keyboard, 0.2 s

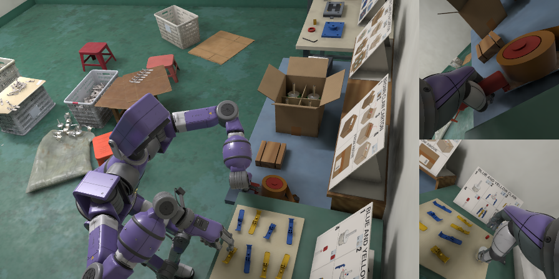R -123 1015 628, 13 99 -4, 94 -14 -32, 62, tips 15 9 124, 24 85 125, 6 85 125, -10 41 66. L -30 1304 1063, -13 99 3, -26 0 -97, 0, tips 17 -47 119, 22 -54 124, 5 -49 122, -12 -55 120. Base. Camera 1326, -10 67 73, 99 14 0

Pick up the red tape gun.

R> x1 L> a1 r3 i1 j3 thumb 0 -2 -1
